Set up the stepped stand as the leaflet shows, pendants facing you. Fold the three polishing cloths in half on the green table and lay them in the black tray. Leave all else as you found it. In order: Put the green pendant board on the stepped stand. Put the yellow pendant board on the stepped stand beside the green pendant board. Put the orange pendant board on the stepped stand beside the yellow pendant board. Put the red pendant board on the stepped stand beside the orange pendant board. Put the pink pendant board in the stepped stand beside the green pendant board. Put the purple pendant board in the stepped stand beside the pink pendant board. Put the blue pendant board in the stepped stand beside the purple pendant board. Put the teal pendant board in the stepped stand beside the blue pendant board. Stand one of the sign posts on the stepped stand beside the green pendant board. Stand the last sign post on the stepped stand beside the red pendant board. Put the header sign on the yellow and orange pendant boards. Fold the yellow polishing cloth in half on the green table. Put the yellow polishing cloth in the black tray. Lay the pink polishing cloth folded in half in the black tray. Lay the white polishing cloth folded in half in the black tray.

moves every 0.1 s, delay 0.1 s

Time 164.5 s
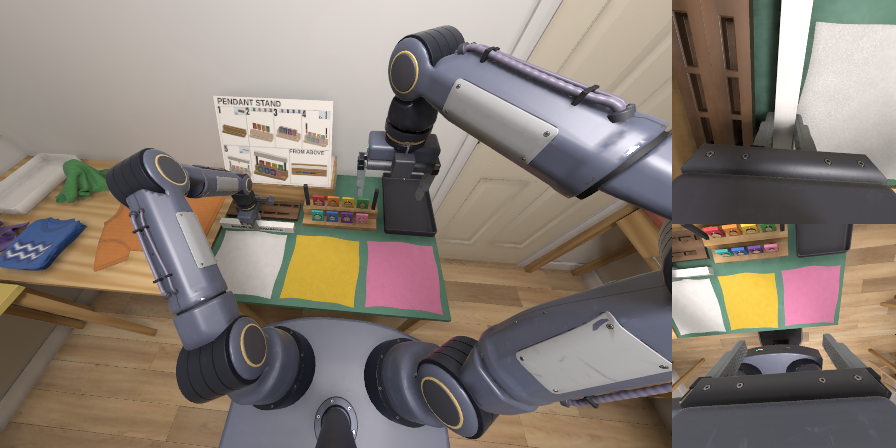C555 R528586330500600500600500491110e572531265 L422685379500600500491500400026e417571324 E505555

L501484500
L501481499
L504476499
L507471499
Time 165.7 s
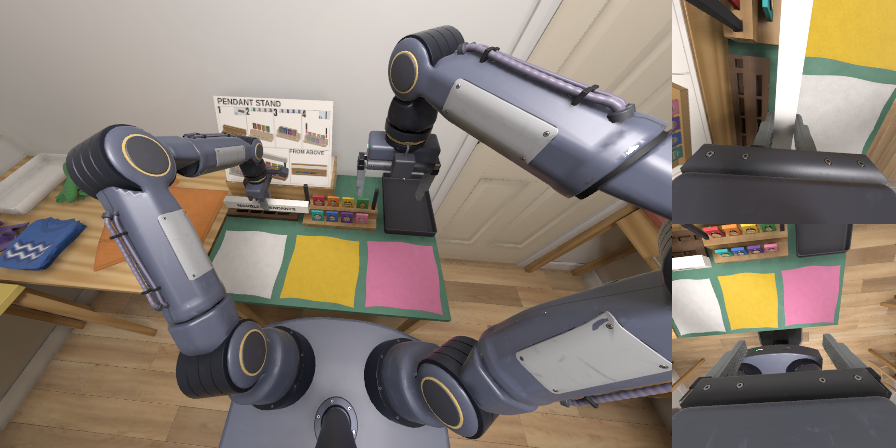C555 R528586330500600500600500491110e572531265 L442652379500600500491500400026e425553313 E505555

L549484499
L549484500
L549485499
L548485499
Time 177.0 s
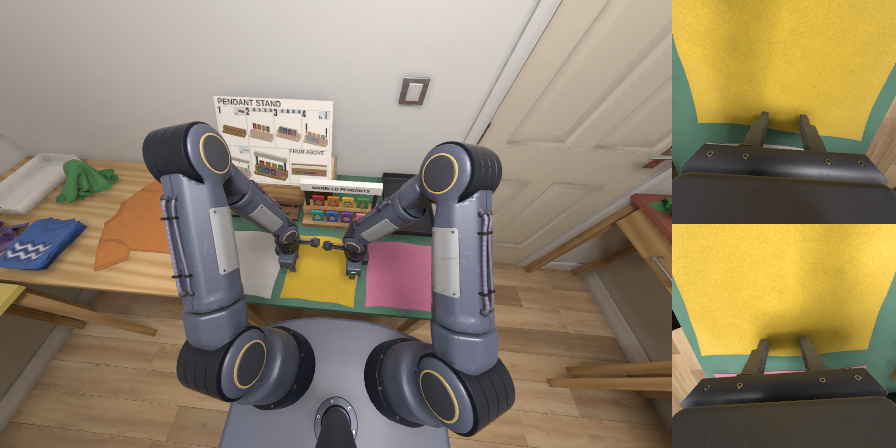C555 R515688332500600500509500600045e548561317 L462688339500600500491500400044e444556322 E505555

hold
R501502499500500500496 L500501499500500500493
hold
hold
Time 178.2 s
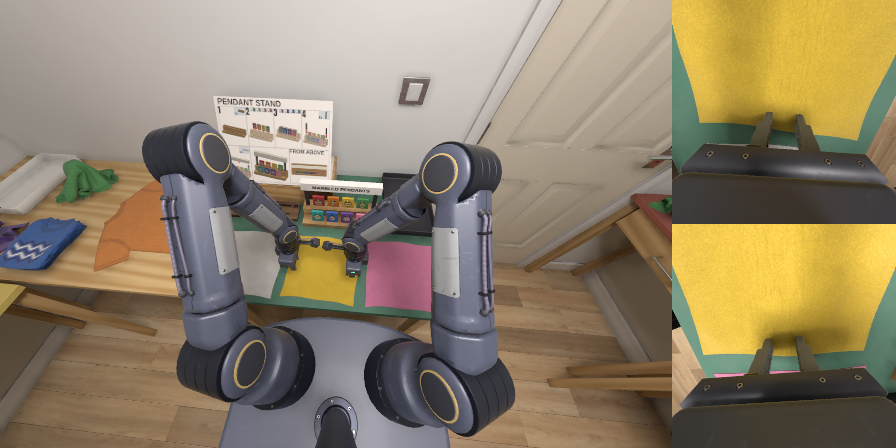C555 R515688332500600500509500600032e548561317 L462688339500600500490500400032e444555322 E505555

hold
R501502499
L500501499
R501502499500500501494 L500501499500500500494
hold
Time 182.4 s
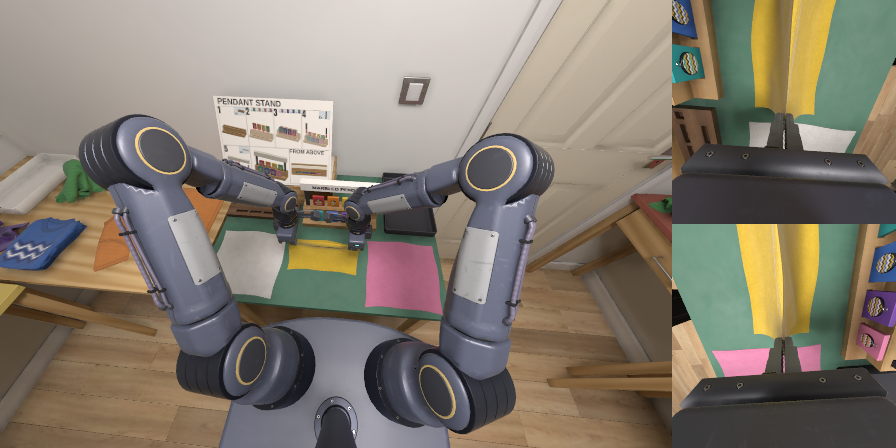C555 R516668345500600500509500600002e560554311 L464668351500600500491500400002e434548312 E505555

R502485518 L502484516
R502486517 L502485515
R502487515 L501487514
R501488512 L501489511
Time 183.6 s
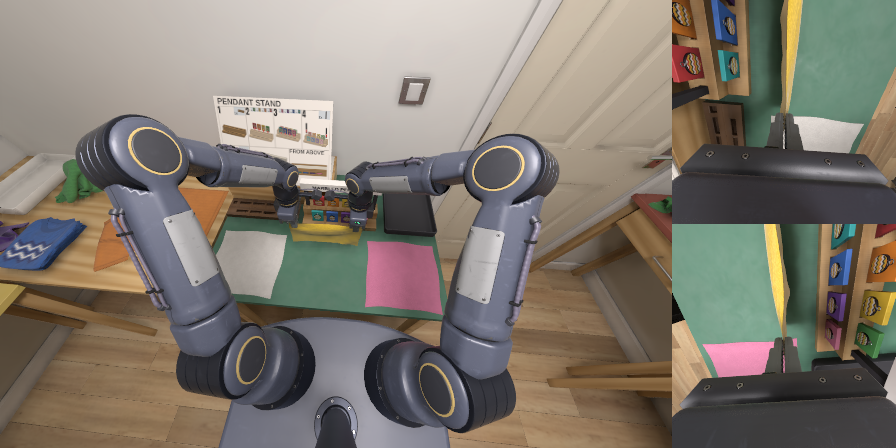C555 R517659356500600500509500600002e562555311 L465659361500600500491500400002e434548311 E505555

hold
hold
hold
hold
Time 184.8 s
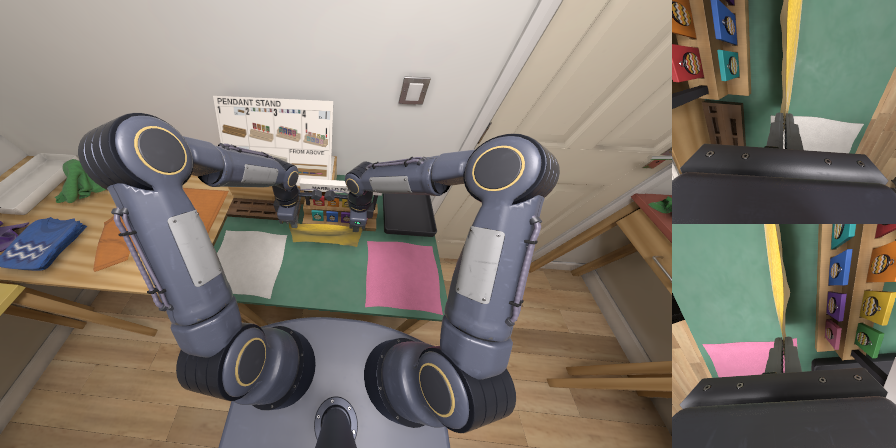C555 R517659356500600500509500600002e562554311 L465659361500600500491500400002e436547311 E505555

R500503494 L500502494502501500500e507496497
R499505490502500500500 L499505490503500500500e506496496
R499506487504500500500 L499507488504499500500
R499509485505500500500 L499509486504500500500
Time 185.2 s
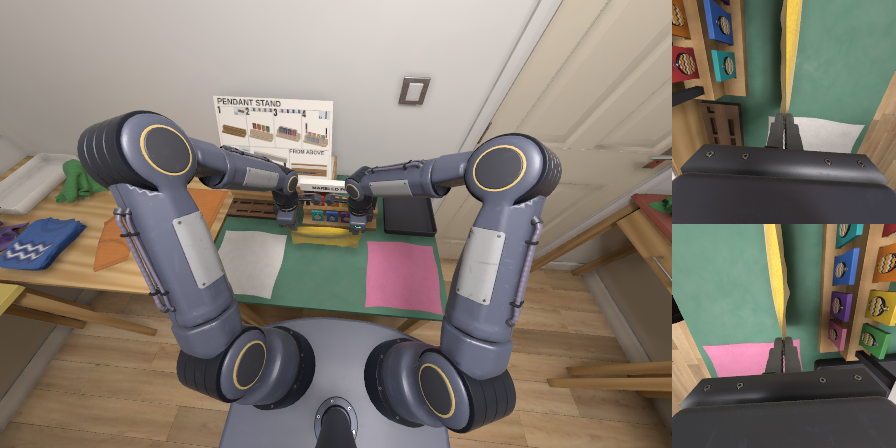C555 R517660354500600502509498600002e562554310 L464660358500600503490503400002e438545309 E505555

R500511484504500500500 L499511485504500500500
R499512485504500500500 L499512485505500500500
R499513486504500499500 L499512485505500499500
R499513485505500499500 L498513485505500499500
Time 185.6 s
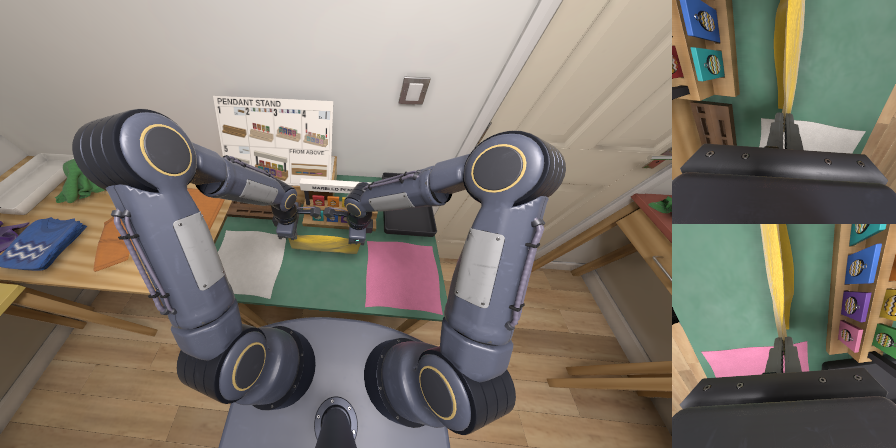C555 R516665348500600509509491599002e560551308 L464665353500600509491509401002e440544308 E505555

R499513485505500499500 L499513486505500500500
R499513486505500500500 L499513486505500500500
R499513486505500500500 L499513486505500500500
R499513485505500500500 L499513486504500500500
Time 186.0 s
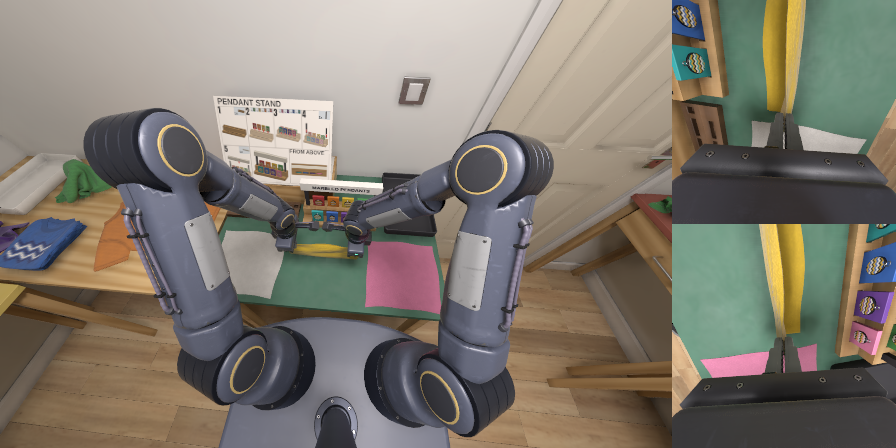C555 R516671342501599516509484598002e553550307 L463671347501599516491516402002e444543307 E505555

R499513485505500499500 L499513486504500500500
R499513486505500499500 L499513485505500499500
R499513486505500499500 L499513485505500499500
R499514486504500500500 L499513486505500500500
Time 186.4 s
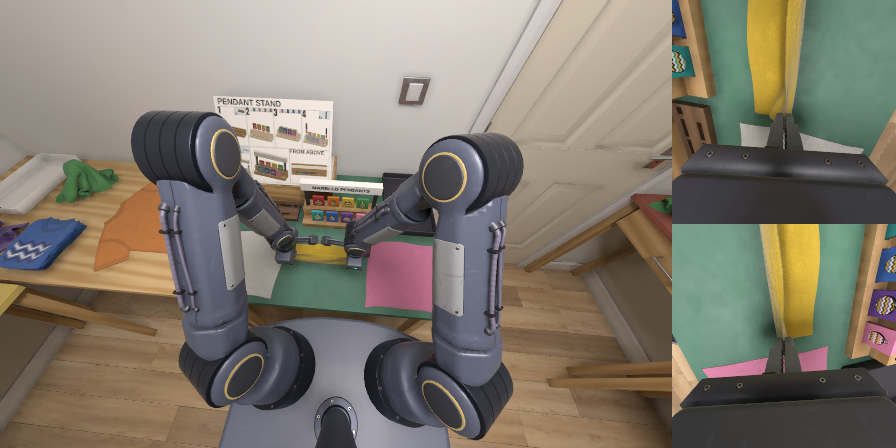C555 R515677337502597523509477597002e542548304 L463677341502597522491522403002e455544309 E505555

R499514485504500500500 L499513486505500500500
R500513485504500499500 L499511487505500500500
R500510486503500499500 L499509489504500500500
R499507489504501499500 L499508490503500500500
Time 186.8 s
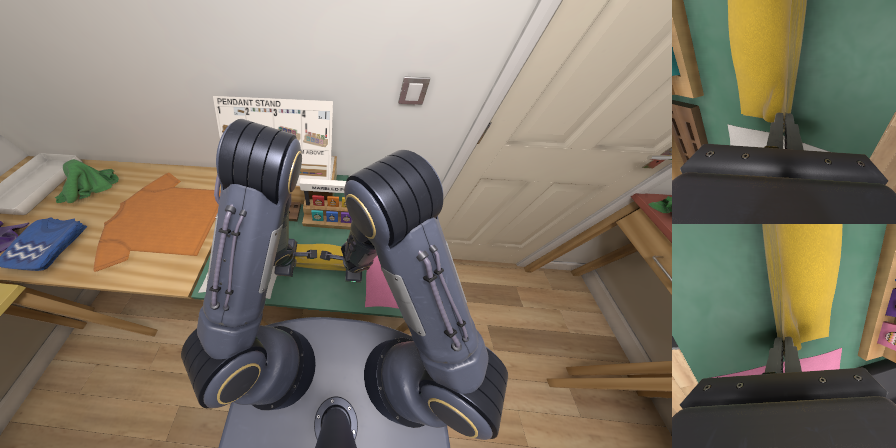C555 R515683331503596528508472596002e516550295 L462682336502596529491529405002e475549310 E505555

R499505491 L499508489502500500500
R499505491502500500500 L499507488
R500504491 L500505490
R500503493 L500502493
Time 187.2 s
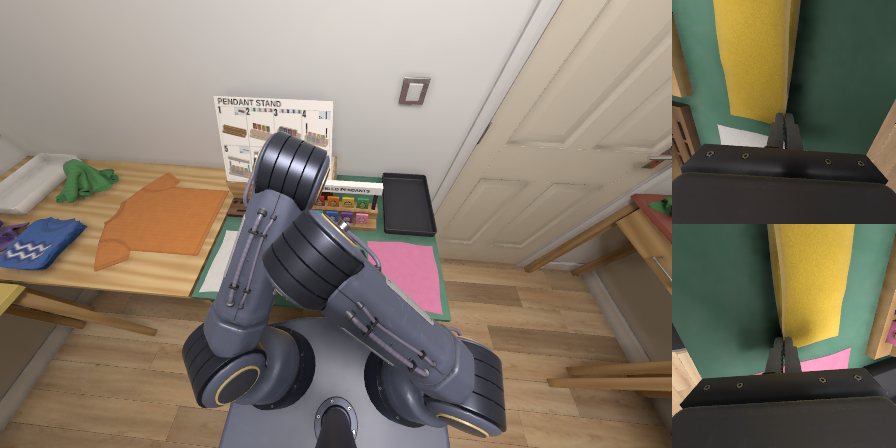C555 R514685327503595531509469595002e493559280 L462686332503595531491531405002e484555312 E505555

R501501496 L500500495
hold
L500500499
hold
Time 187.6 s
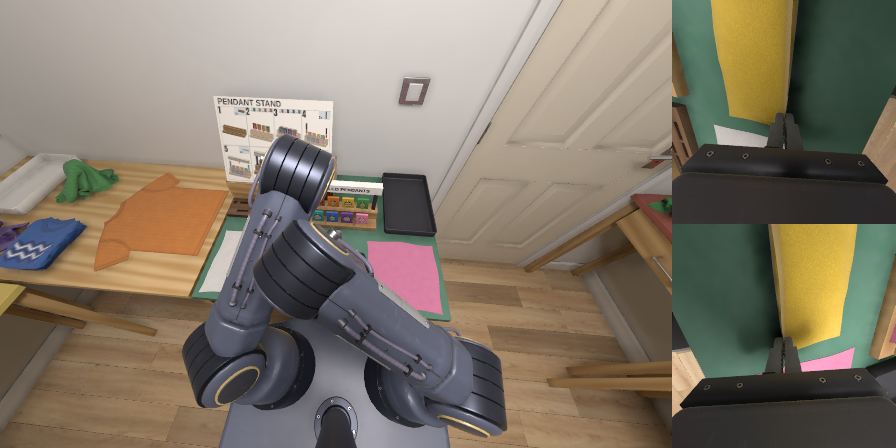C555 R514686326503595531509469595002e491561278 L462686331503595531491531405002e486556313 E505555

R500500499501500500516 L500500499500500500516
L500499499
hold
R501499499
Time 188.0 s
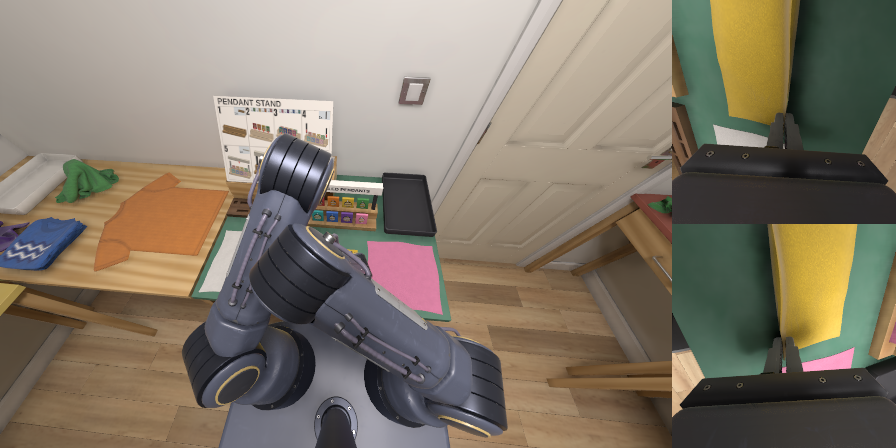C555 R514686326503595531509469595012e490562277 L462686331503595530491531405002e486556313 E505555

hold
hold
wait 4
L501500499
hold
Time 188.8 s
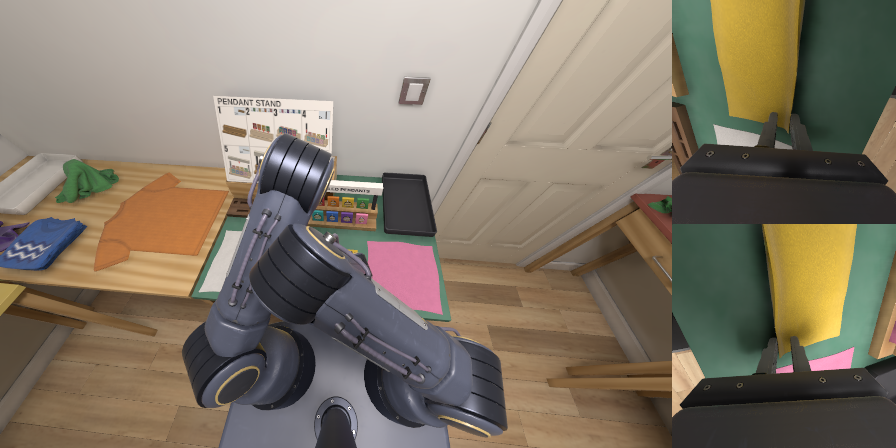C555 R514686326503595531509469595018e490562277 L462686331503595531491531405018e486556313 E505555

hold
hold
R500495497498500501500 L501494498
R500490496497500501500 L500489497499500500500
R500485495497500501500 L500484496498500500500
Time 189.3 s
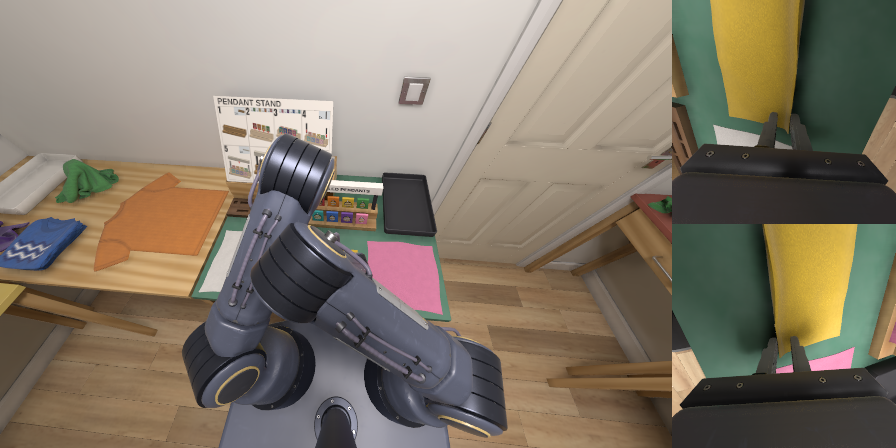C555 R514685326503595530509470595018e492560278 L462685330503595531491531405018e486556312 E505555

R500483496497500500500 L499481495497500500500
R500482498496498500500e598466550 L499480497495500500500
R501483504495494500500e595482545 L498483501494500501500
R502486505493490499505e581496535 L496483506493499501505
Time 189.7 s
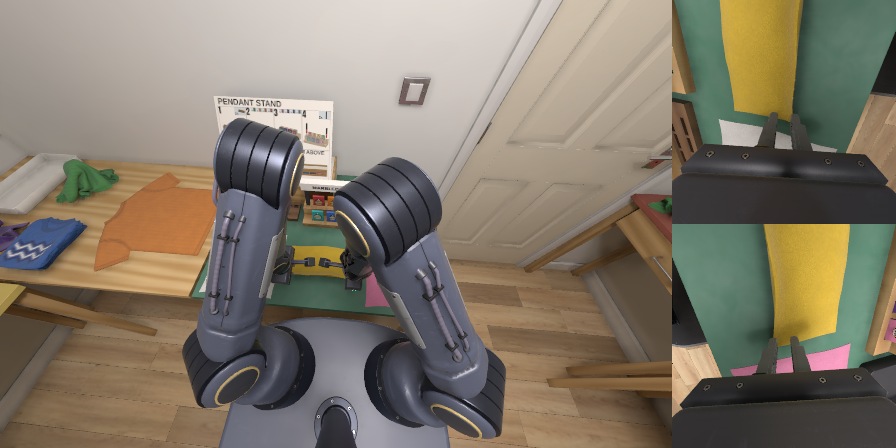C555 R514679325502597526508474596018e519546292 L462678329503596526491526404018e474545306 E505555

R501488507492487499500 L493483509492500501500
R501488509491485499508 L490481513492500501508
R501488511490484499500 L489480515491500501500
R501490510490484499503 L490481514490500501503
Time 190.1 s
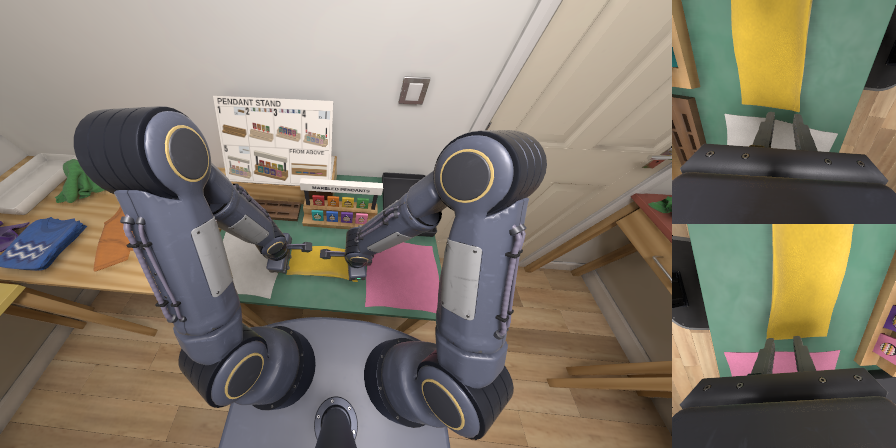C555 R515673328500599515491485598026e548546303 L459671333501599516491516402026e445539302 E505555

R500493509490484499500 L490482513490500501500
R500497507492483499500 L490485511492500500500
R499499505495482500500 L490489509495500500500
R499500503498481500504 L489493507498500500504
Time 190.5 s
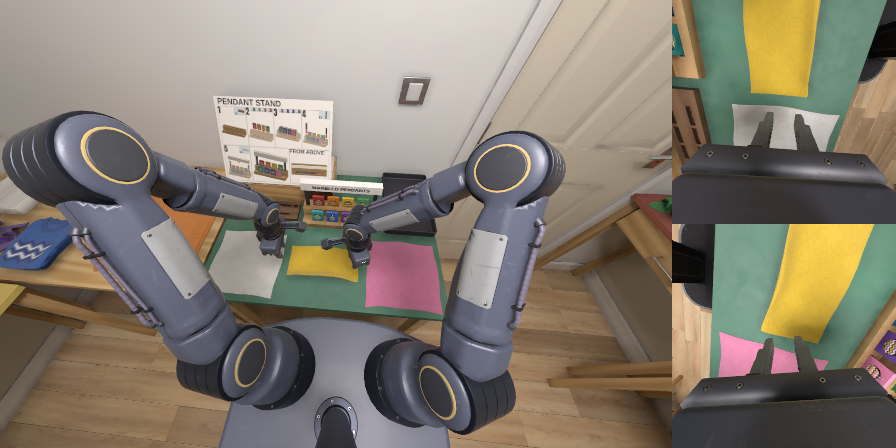C555 R515670332500600501468499595029e561552309 L454664339500600503491503400029e431540299 E505555

R499501503500481500500 L490495506
R499501502501481500500 L490496506
R499501502501482500500 L489497506
R499501502500482500503 L488497506500500500503
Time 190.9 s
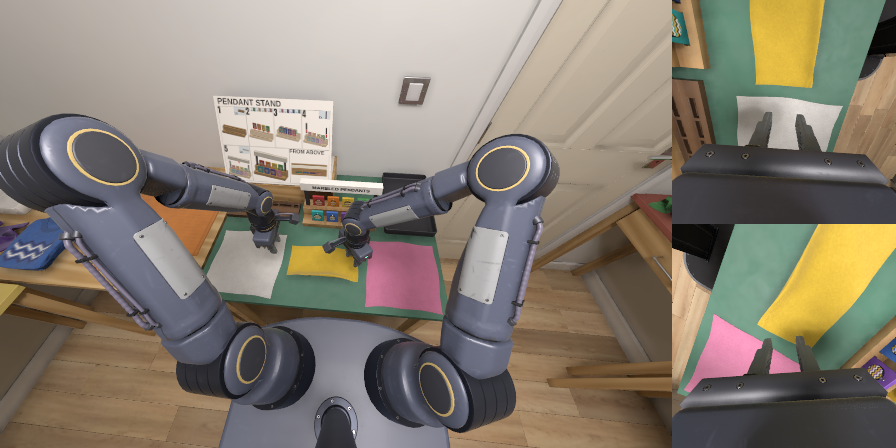C555 R514671333500600499444500583033e563555311 L450661342500600501491501400033e429541299 E505555

R499502502500482500500 L488497506
R499502502500481500500 L488497506
R499502502500481500500 L488497506
R498502502500482501503 L488497505500500501503
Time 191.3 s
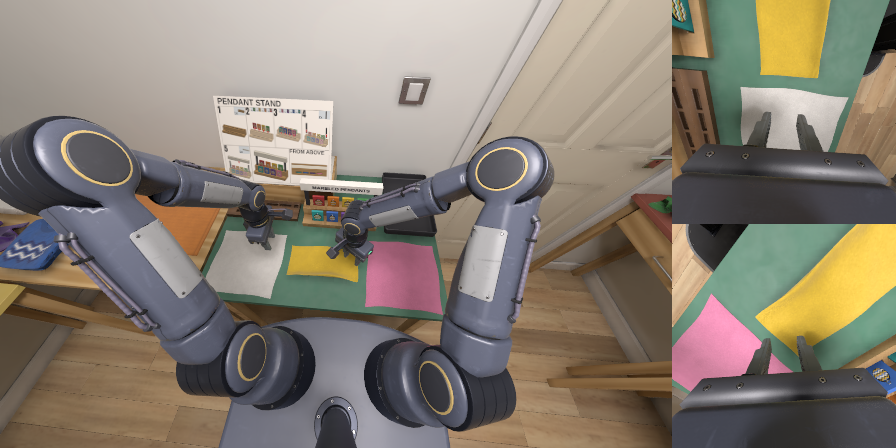C555 R514671335500600499424500565036e565558313 L445661345501600500491500400036e427541298 E505555

R498503501501481501500 L488497505
R499503501501481500500 L488497506
R498503501500481500500 L488497506
R498503502500483500503 L489497506500500500503
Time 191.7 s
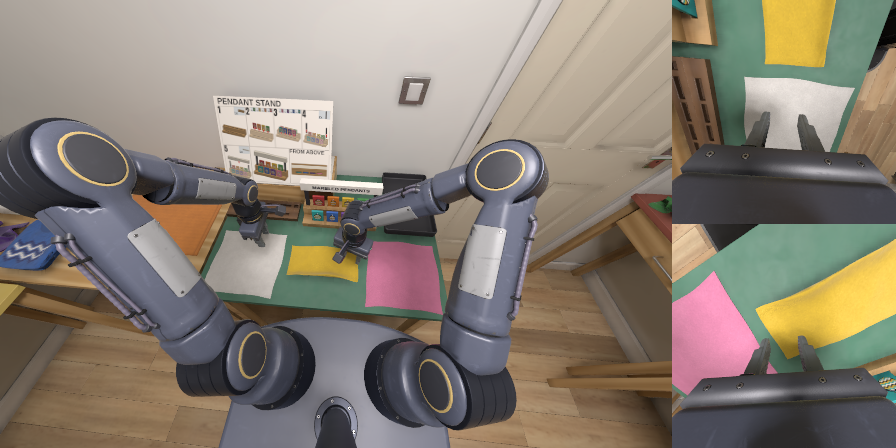C555 R513673336500600500409500542039e566560315 L440660348500600500491500400039e425542298 E505555

R499504502500484500500 L490498505
R499503501500486500500 L491498504
R499502500500488500500 L492498503
R499501500501491500500 L495498503
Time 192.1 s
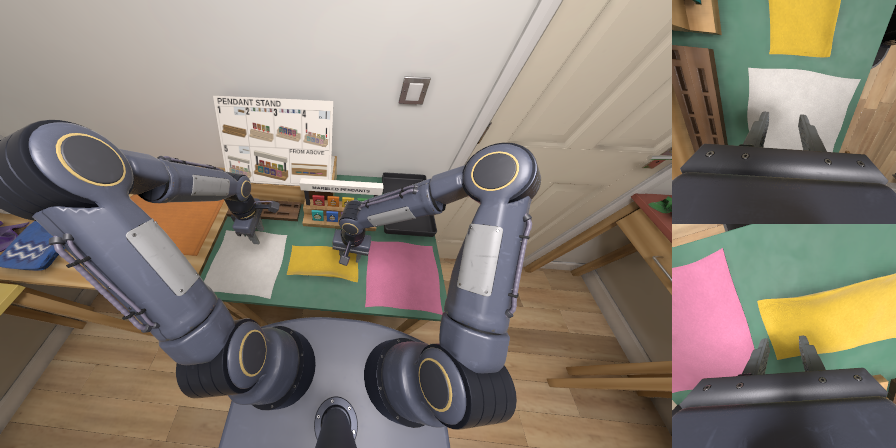C555 R512674337500600499402500519042e567563317 L435659351500600500491500400042e423543298 E505555

R500501500501494500500 L497498502
R500500499500497500500
L499499499
hold
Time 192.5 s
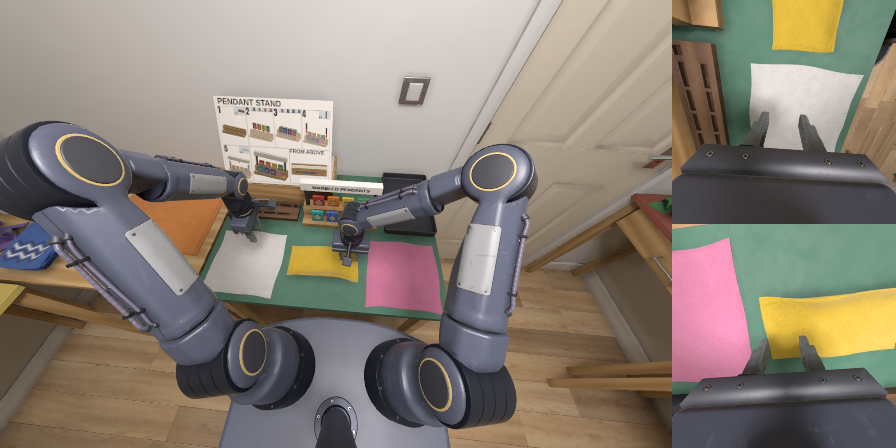C555 R512675337500600500400500510042e567564318 L433658352500600500491500400042e423543298 E505555

hold
hold
R499504500
R498509500
R497514501501499500500
